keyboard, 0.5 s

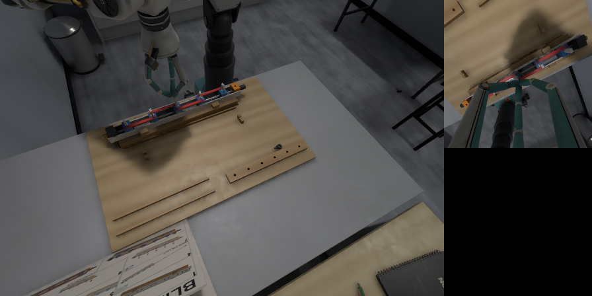R -126 474 443, 0 100 1, -84 0 55, 0, tips 0 -4 200, 6 4 200, -5 5 200. Base. Camera 607, 3 87 49, 100 -3 0

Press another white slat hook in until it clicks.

> f29 s1 q1
